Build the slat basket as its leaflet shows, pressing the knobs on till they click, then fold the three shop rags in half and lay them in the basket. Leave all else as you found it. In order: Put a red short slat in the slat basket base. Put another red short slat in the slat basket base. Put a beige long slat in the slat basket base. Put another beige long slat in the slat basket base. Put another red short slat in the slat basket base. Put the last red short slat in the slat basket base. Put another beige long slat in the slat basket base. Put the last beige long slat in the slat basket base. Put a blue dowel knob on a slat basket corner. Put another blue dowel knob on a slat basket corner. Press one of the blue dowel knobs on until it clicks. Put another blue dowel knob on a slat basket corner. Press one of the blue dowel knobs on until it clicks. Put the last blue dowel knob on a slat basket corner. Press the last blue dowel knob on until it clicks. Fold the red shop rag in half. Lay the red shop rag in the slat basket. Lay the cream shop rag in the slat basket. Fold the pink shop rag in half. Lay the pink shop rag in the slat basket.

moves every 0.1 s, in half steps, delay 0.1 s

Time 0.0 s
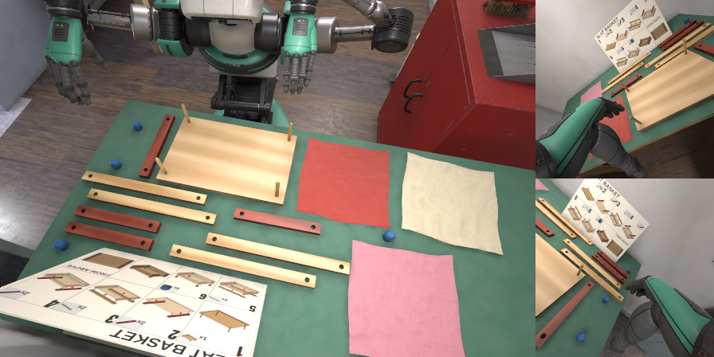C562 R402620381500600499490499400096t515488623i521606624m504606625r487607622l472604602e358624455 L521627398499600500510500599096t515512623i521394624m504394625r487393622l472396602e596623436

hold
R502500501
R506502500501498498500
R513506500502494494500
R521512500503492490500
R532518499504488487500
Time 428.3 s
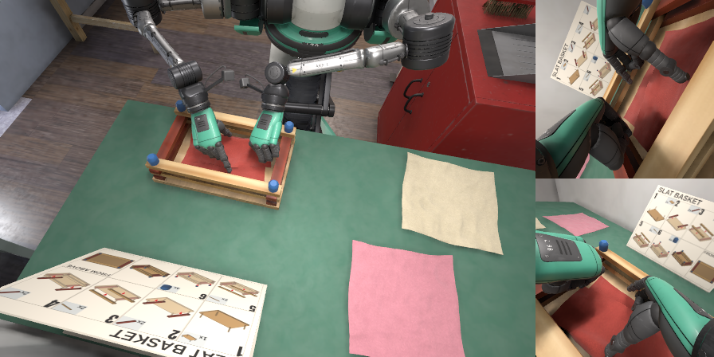C562 R480660358536593502507500400072t515488623i515606624m507544574r490540566l479539559e416617454 L507663354524595478554506584000t521456580i517454624m506456575r490460567l478462560e592596386

R514502496506504495500 L503504497
R520506498510508495500 L503504497
R522506496510510495500 L505504497
R522506496510508495500 L505506497
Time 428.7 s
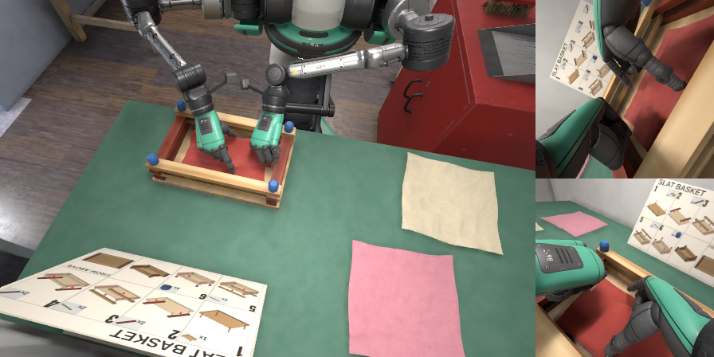C562 R484661357540592506502505400072t515488623i515606624m507544574r490540566l479539559e417616451 L507664354524595478554506584000t521456580i517454624m506456575r490460567l478462560e592597386

R523504494510508495500 L505506497
R523504494510508495500 L504506495
R522506496510508495500 L504506495
R520508498508508494500 L503506497
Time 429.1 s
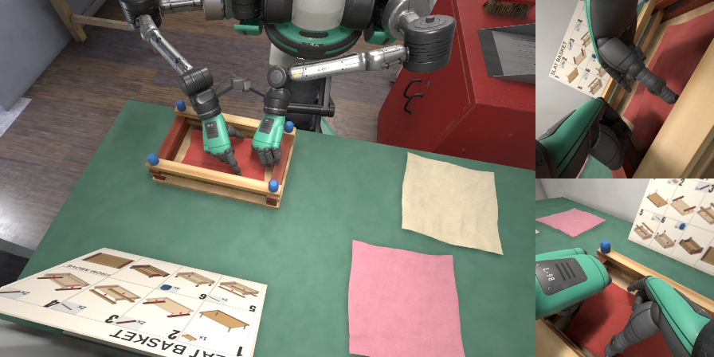C562 R489662356544589510497512401072t515488623i515606624m507544574r490540566l479539559e418615446 L508666353524595478554506584000t521456580i517454624m506456575r490460567l478462560e593598386

R515508498506506495500 L502506499
R509508499505504497500 L502506501
R504508499 L502506501
R502510499 L500506500
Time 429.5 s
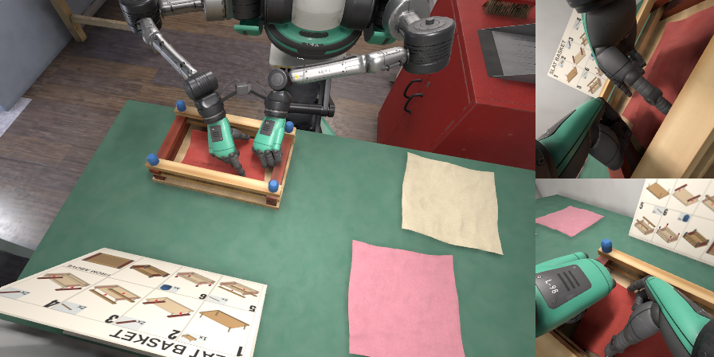C562 R492664356547588512494517402072t515488623i515606624m507544574r490540566l479539559e419615443 L509667353524595478554506584000t521456580i517454624m506456575r490460567l478462560e594598386

R500510500 L500508500
R500510500 L500506500e498496501
R499508502 L500504500
R499508502 L499504502
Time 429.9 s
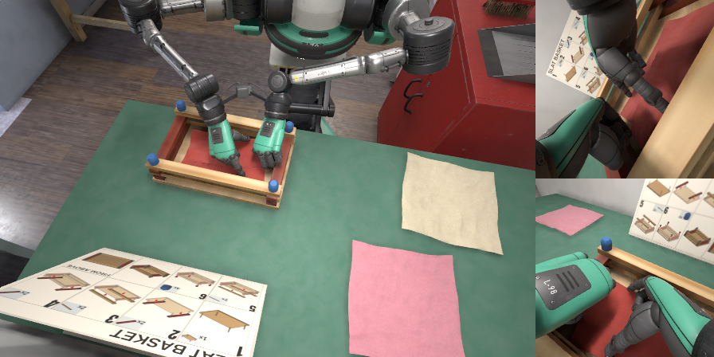C562 R492665356547588512494517402072t515488623i515606624m507544574r490540566l479539559e419615443 L509668353524595478554506584000t521456580i517454624m506456575r490460567l478462560e593599385

L500504500
hold
Li500499501
hold
Li500500501
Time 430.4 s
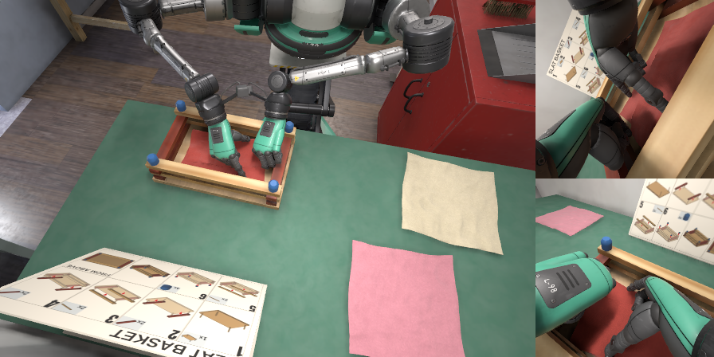C562 R492665356547588511494516401072t515488623i516606624m507544574r490540566l479539559e419616443 L509668353524595478554506584000t521456580i517454624m506456575r490460567l478462560e593598386

hold
Ri499499500 Li499497501
hold
Li499496501
hold
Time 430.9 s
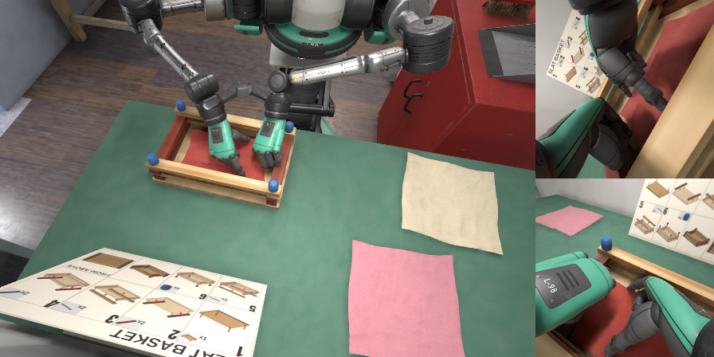C562 R492665356547588511494516401072t515488623i516606623m507544574r490540566l479539559e419616443 L509668353524595478554506584000t521456580i517454624m506456575r490460567l478462560e593598386

Li499496501
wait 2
Ri499498500 Li499495502r501499499
Ri499497501
Ri499495501 Li499494502
Ri499494502
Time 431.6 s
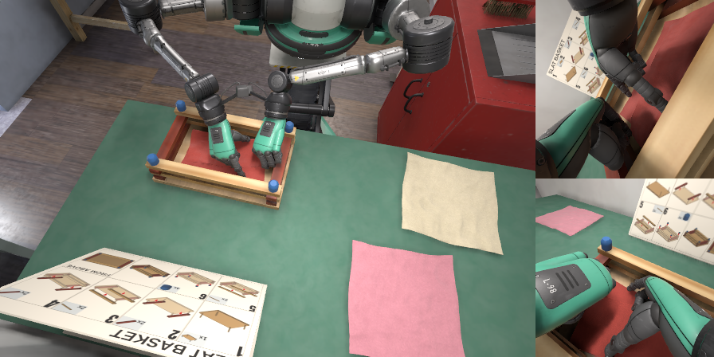C562 R492665356547588511494516401072t515488623i516606623m507544574r490540566l479539559e419616443 L509668353524595478554506584000t521456580i517453624m506456575r491459566l478462560e593598386

Ri499493502 Li499496501
Ri499492502 Li499495501
Ri499491502 Li499496501
Li499493502
Ri499492502 Li499491502
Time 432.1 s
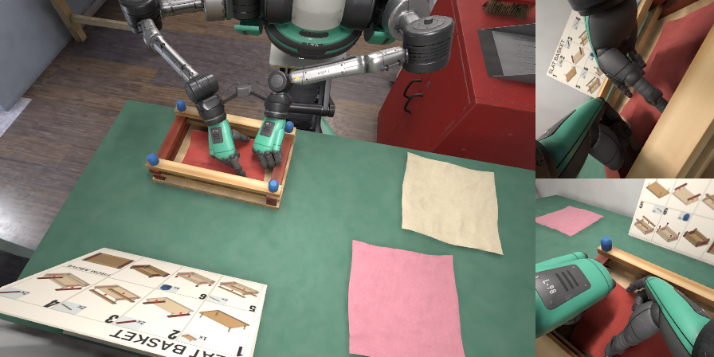C562 R492665356547588511494516401070t515488623i516601625m507544574r490540566l479539559e419616443 L509668353523595478554506584000t521456580i517452624m506456575r491459566l478462560e593598386

Ri499492502 Li499492502
Ri499492502 Li499492502
Li500499501
Li500501500
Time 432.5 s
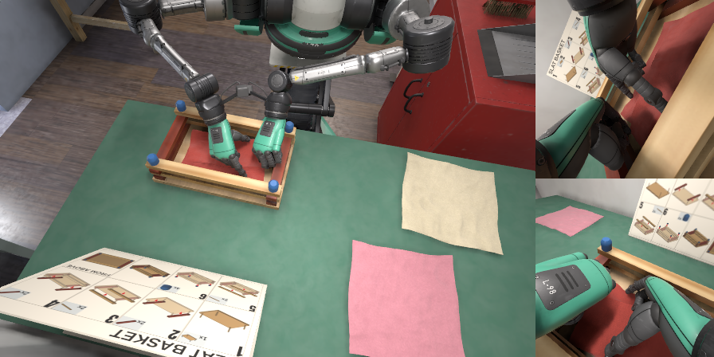C562 R492665356547588511494515401068t515488623i516598626m507544574r490540566l479539559e419616443 L509668353523595478554506584000t521456580i517449625m506456575r491459566l478462560e593598386

Li500502500
Li500502499
Ri498496500 Li500503499
Li501504499
Ri498497500 Li501504498
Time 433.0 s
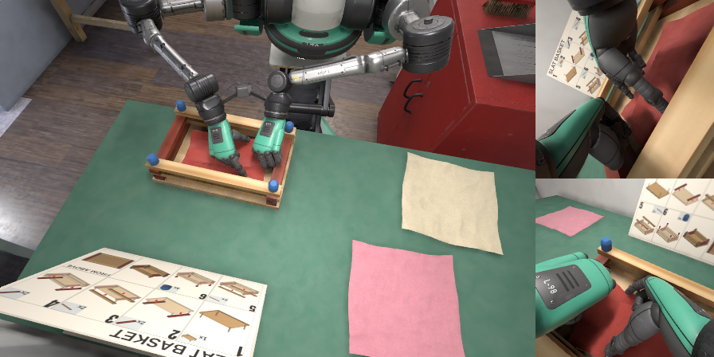C562 R492665355547588511494515401068t515488623i516597626m507544574r490540566l479539559e419616443 L508668353523595478554506584000t521456580i517451624m506456575r491459566l478462560e593598386

Li501503499
Li501504498
hold
Ri498496501
Li500502499
hold
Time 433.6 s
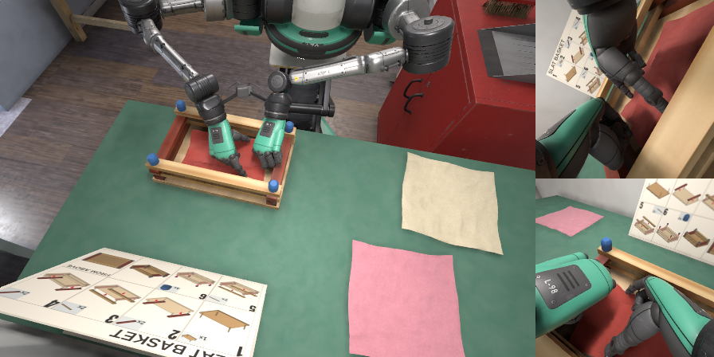C562 R492665355547588511494515401068t515488623i515597626m507544574r490540566l479539559e419616443 L509668353523595478554506584000t521456580i518456623m506456575r491459566l478462560e593598386

Li500502499
Ri499496500 Li500503499
R499508502i499497500 L499502496498500499500
R499506502 L498502493496500501500i501504498
R500506500 L497502489495500503500r499501501
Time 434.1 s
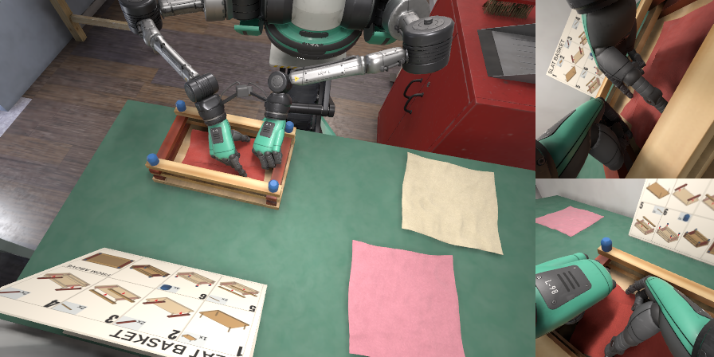C562 R492665355547588511494515401068t515488623i515597626m507544574r490540566l479539559e419616443 L508669352524595478554507584000t521456580i518459622m506456575r491459566l478462560e593598386

L496500486494500505500
L495500484493500504500i498494503
R499506502 L495500484493500502500i498491504
Ri499497501 L495500484493500502500i498492504
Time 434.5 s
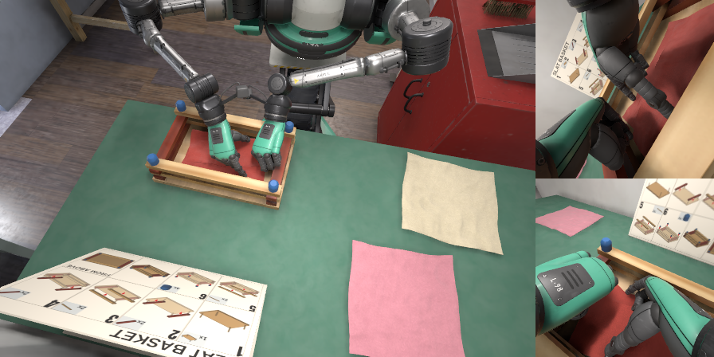C562 R492665355547588511494516401067t515488623i515597626m507544574r490540566l479539559e419616443 L508668350522594473553511584000t521456580i519460621m506456575r490460566l478462560e593599385

L496502486495500503500
L497502491495500503500i499497501
L498502493
hold
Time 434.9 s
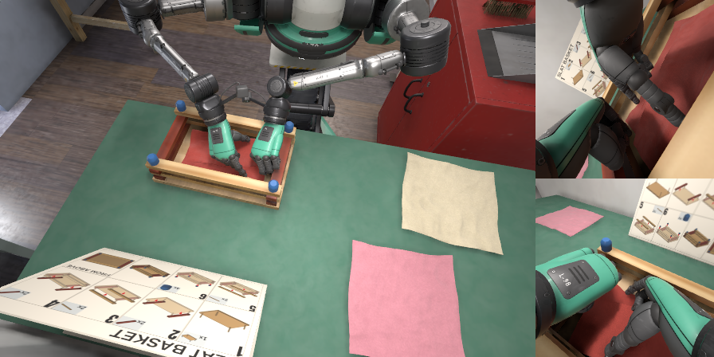C562 R492665355547588511494516401067t515488623i515596626m507544574r490540566l479539559e419616443 L507668347520593470553516583000t521456580i517454624m506456575r490460566l478462560e592600385

Ri499498500 Li499497501
Ri499499500 Li499496502
Ri499500500
Li500498501
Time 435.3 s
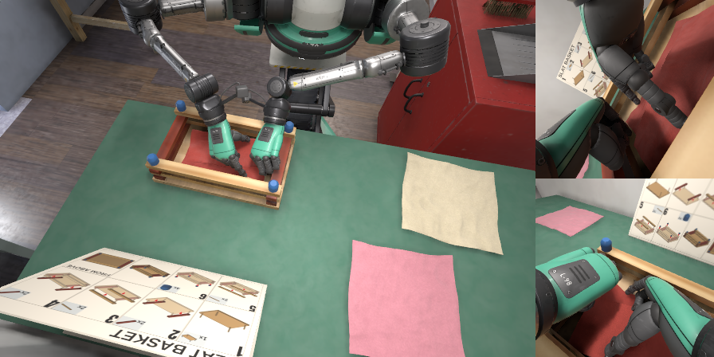C562 R492665355547588511494516401067t515488623i515596626m507544574r490540566l479539559e419616443 L507668346520593469553516583000t521456580i517451625m506456575r490460566l478462560e592600385

Ri499500499
Ri499501499
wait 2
Li500501500
Ri499500500
Ri499499500
hold
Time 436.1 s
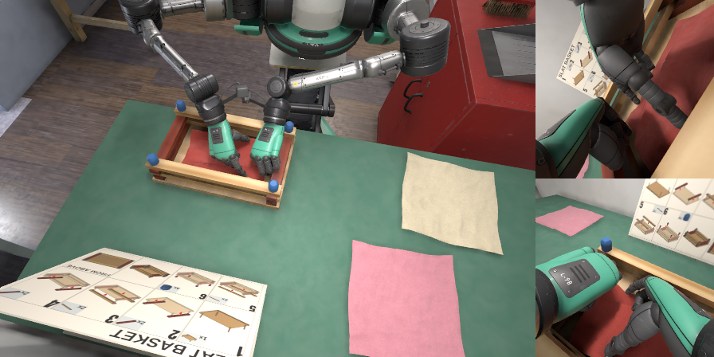C562 R492665355547588511494516401068t515488623i515597625m507544574r490540566l479539559e419616443 L507668346520593469553516583000t521456580i517452625m506456575r490460566l478462560e592600385

Ri499498500
Ri499498501 Lr501499500
Ri499497501
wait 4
Ri499498500
hold
Ri499499500
hold
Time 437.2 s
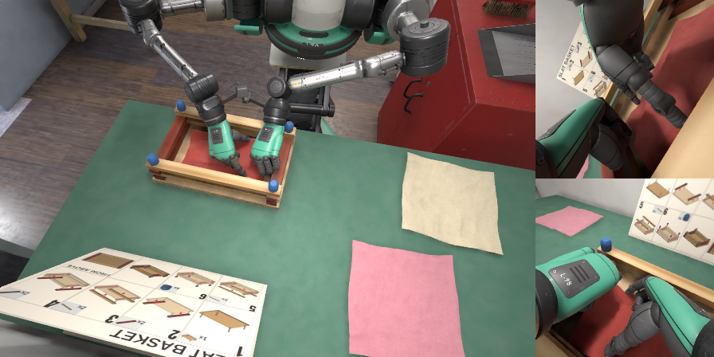C562 R492665355547588511494516401067t515488623i516597626m507544574r490540566l479539559e419616443 L507668346520593469553516583000t521456580i517452625m506456575r491459566l478462560e592600385

hold
Ri499498500 Li499500500
hold
hold
hold
Ri499497501
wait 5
Ri499498500
hold
Ri499499500
L501498498
L500494500
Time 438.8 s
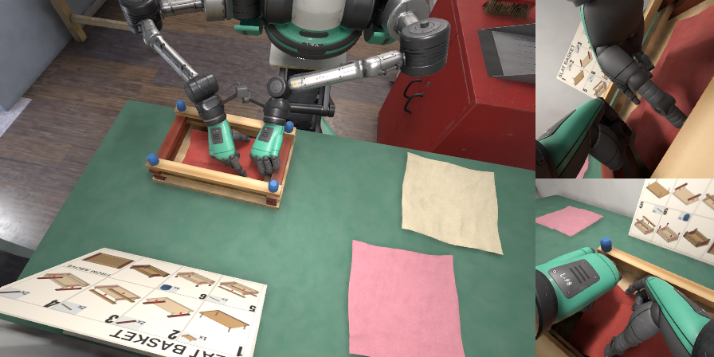C562 R492665355547588511494516401067t515488623i515597626m507544574r490540566l479539559e419616443 L507668346520593469553516583000t521456580i517452625m506456575r491459566l478462560e592600385

R500504500 L499486502
R499504498 L501480504502500499500i500501500
L501480509504500499500
L502486513507500498500
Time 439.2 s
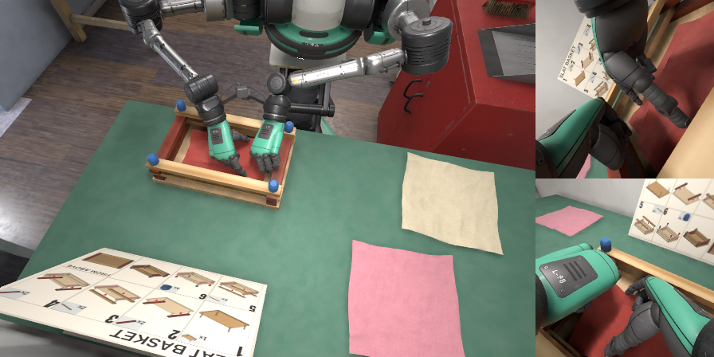C562 R492665355547588511494516402067t515488623i516595626m507544574r490540566l479539559e419616442 L507665347520593470553515583000t521456580i517453624m506456575r491459566l478462560e592599386

R500502500i498501499 L504492520509500499500i500499500e503490503
Ri498502499 L506498523511500497500e501492502
L504500522511500497500e504496501
L504504520509500497500i500501500e504500499
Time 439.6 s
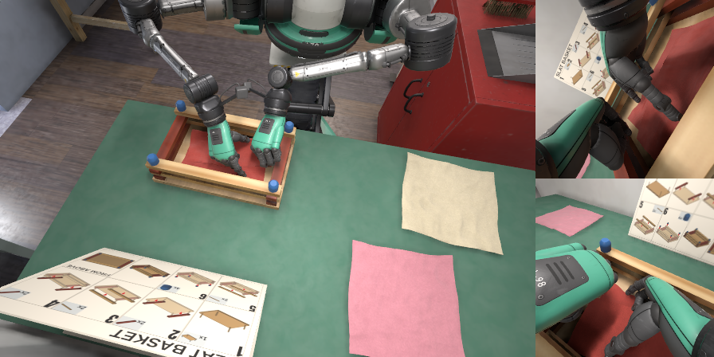C562 R492665355547588512494517402067t515488623i514596626m507544574r490540566l479539559e419615442 L508664352522595476553509584000t521456580i517452624m506456575r491459566l478462560e594597386

Ri500501500 L502506513507500498500i500502500e500500500
L502512507i500501500
L499512502i500499500
L499518502
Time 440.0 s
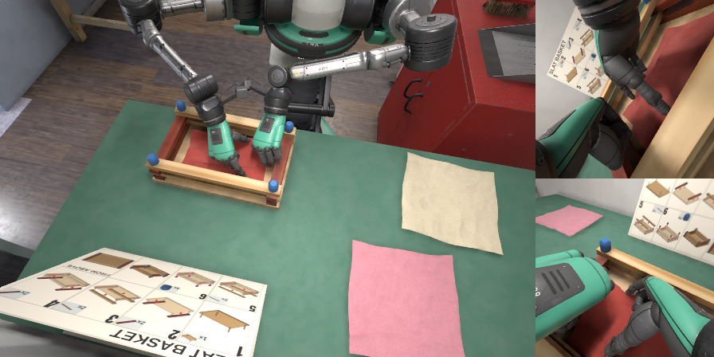C562 R491665355547588512494517402067t515488623i515596626m507544574r490540566l479539559e419615442 L508666354523595480553505584000t521456580i517453624m506456575r491459566l478462560e594597386

L500516500
L500512500
Ri501500500 L500508500i500498501
hold
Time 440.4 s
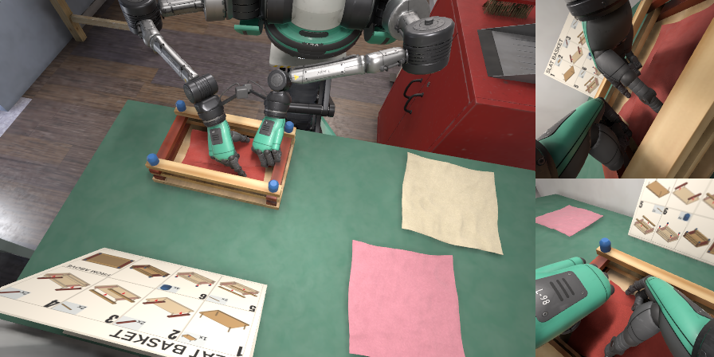C562 R491665355547588512494517402067t515488623i515596626m507544574r490540566l479539559e419615442 L508668354523595480554505584000t521456580i518454624m506456575r491459566l478462560e593599386

hold
Li499497501
hold
hold
Li499496501
Ri500499500
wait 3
Ri499498501 Li499495502
hold
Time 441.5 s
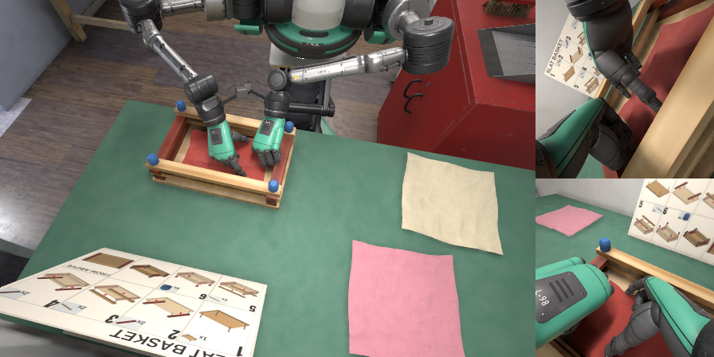C562 R491665355547588512493517402067t515488623i516596626m507544574r490540566l479539559e419615442 L508668354523595480554505584000t521456580i518454624m506456575r491459566l478462560e593599386

Li499494502
hold
Li499496501
Ri500499500 Li499495501
Ri500500499 Li499496501
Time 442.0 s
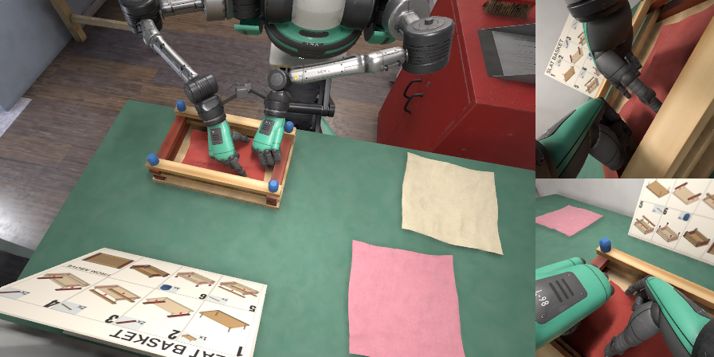C562 R491665355547588512493517402067t515488623i515595626m507544574r490540566l479539559e419615442 L508668355523595480554505584000t521456580i517453624m506456575r491459566l478462560e593599386

Ri500501500 Li498493502
Ri500501500 Li499495502
Li498492503
Li499493502
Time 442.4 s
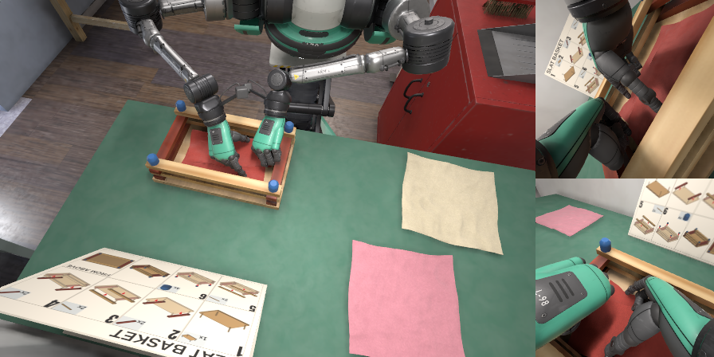C562 R491665355547588512493517402067t515488623i515596626m507544574r490540566l479539559e419615442 L508668355523595480554505584000t521456580i517452624m506456575r491459566l478462560e593599386

Ri500501499 L501506496500500500500i499497501
R501504498 L500506494
Ri499502499 L500506492
R501504498 L500506492498500501500i499497501
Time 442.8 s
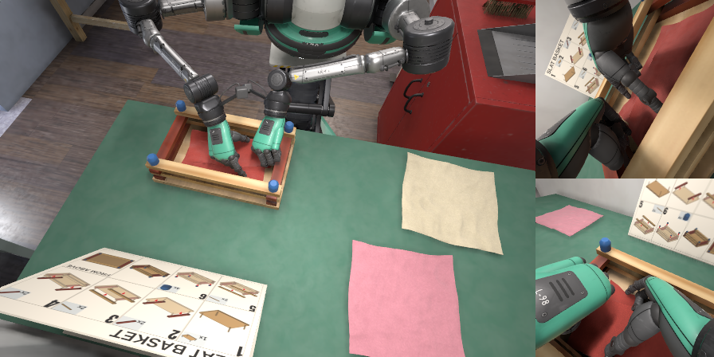C562 R491665355547588512493517402067t515488623i516596626m507544574r490540566l479539559e419615442 L508668354522595480554506584000t521456580i517452625m506456575r491459566l478462560e593599386

Ri499501500 L499506489i499497501
R499504498 L500506487496500501500
L500506487
Ri500501500 L499504489i499496501
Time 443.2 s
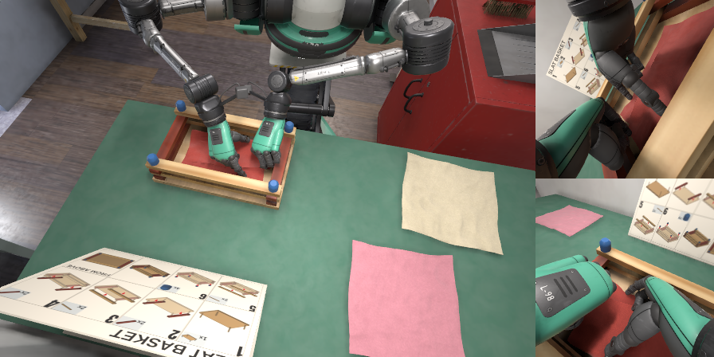C562 R491665355547588512494516402067t515488623i515595626m507544574r490540566l479539559e419615442 L507668353521595477554508584000t521456580i517453624m506456575r491459566l478462560e593599385

R501504498 L497504489498500499500
Ri500501500 L497506489496500501500
L499504489i499495501
L499504489498500501500
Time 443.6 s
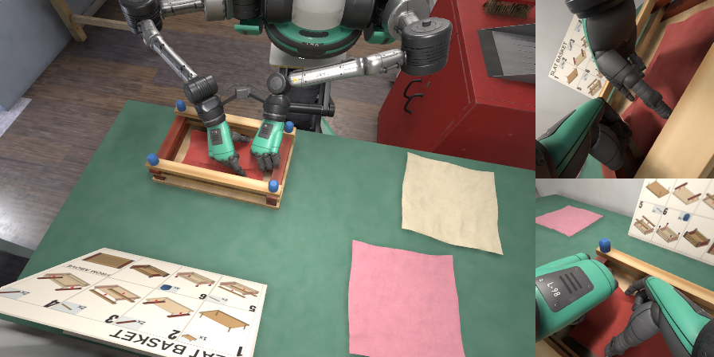C562 R491665354547588511494516402066t515488623i516594626m507544574r490540566l479539559e419615442 L507668351521595475554510584000t521456580i517454624m506456575r491459566l478462560e592599385

L499504489
L499504491498500499500i499494502
Ri499502499
Ri499503499 Li499493502
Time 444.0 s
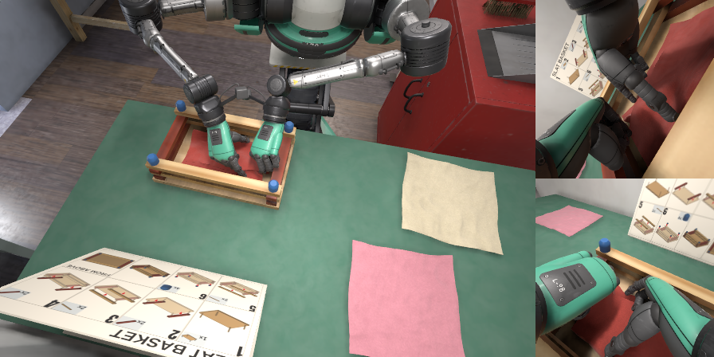C562 R491665354547588511493516402066t515488623i516594626m507544574r490540566l479539559e419615442 L506668349521594474554511583000t521456580i517453624m506456575r491459566l478462560e592600385

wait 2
Li499496501
hold
Ri499502500 Li499497501
hold
Ri500501500
hold
Ri500502499 Li500498501
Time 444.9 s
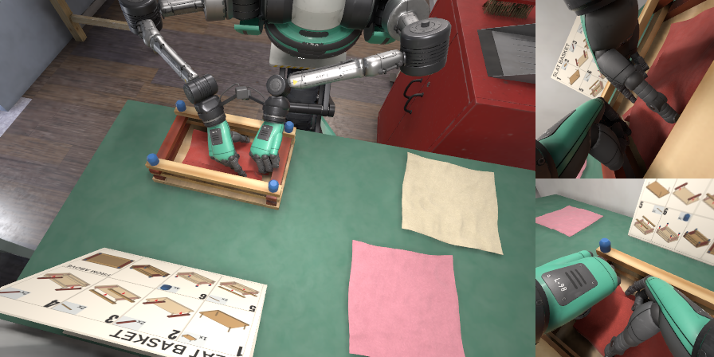C562 R491665354547588511494516402066t515488623i515595626m507544574r490540566l479539559e419615442 L506668349521594473554511583000t521456580i517451625m506456575r491459566l478462560e592600385

hold
Li500499500
hold
Li499497501
Ri499501500 Li499495501
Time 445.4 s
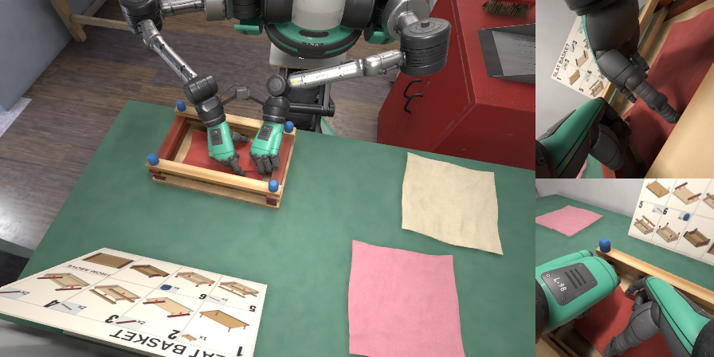C562 R491665354547588512494516402066t515488623i516595626m507544574r490540566l479539559e419615442 L506668349521594473554512583000t521456580i517450625m506456575r491459566l478462560e592600385

Li499496501
Li500501500
Ri499500500
hold
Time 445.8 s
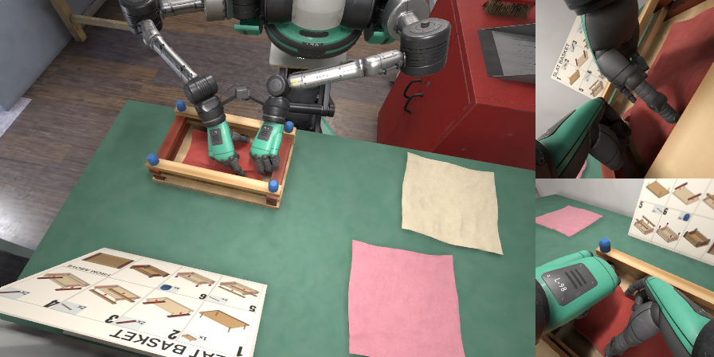C562 R491665354547588511494516402066t515488623i515594626m507544574r490540566l479539559e419615442 L506668349521594473554512583000t521456580i517451625m506456575r491459566l478462560e592600385

Li500501500
hold
Ri500500501 Li500502499
R500500500
R498496501500500500500i500501500
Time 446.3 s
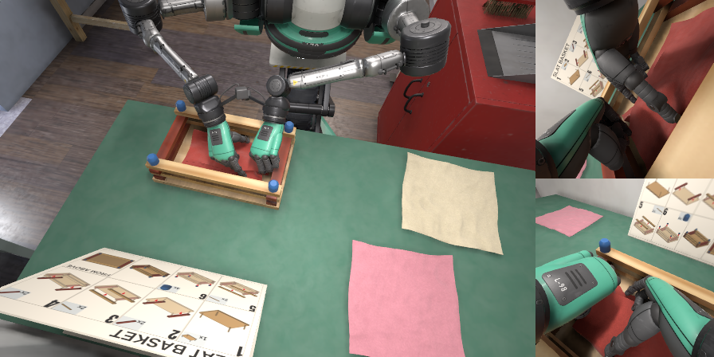C562 R491665354547588511494516402066t515488623i515594627m507544574r490540566l479539559e419615442 L506668348521594473554512583000t521456580i517453624m506456575r491459566l478462560e592600385

R498488501499500502500i500502499
R498482501i500503499 Li500499500
R497478503497498503500i500509498 L500504500499498502500
R493478504497498503500i500509498 L499504498498498501500
